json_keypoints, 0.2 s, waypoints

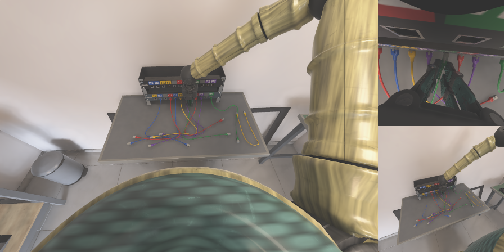R 744 -43 81, 24 -4 -97, -20 -98 -1, 11. Base. Head -3 54. Camera 124 -4 673, 59 -3 -81, -5 -100 0
{"arm": {"points": [715.8, -37.8, 197.5, 747.3, -27.1, 81.1, 741.1, -57.9, 80.9]}, "base": [0.0, 0.0, 0.000], "head": [-0.048, 0.940]}

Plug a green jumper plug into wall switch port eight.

{"arm": {"points": [715.0, -35.0, 195.7, 745.4, -29.6, 79.3, 741.5, -49.6, 79.1]}}
